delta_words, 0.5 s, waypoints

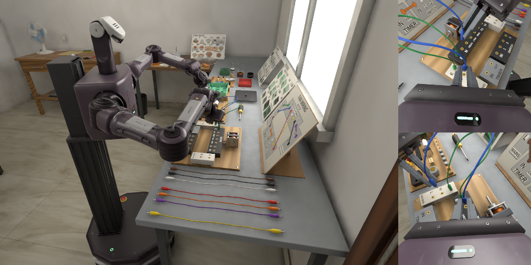R 88 546 1048, 36 71 61, 86 0 -51, 10. L 47 546 1159, 21 70 -68, -95 0 -30, 10. Base. Camera 657, -1 50 86, 100 1 0

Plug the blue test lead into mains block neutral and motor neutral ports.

R down 22 tipaway 0 close 10 L left 2 down 21 away 1 close 10 B500500500
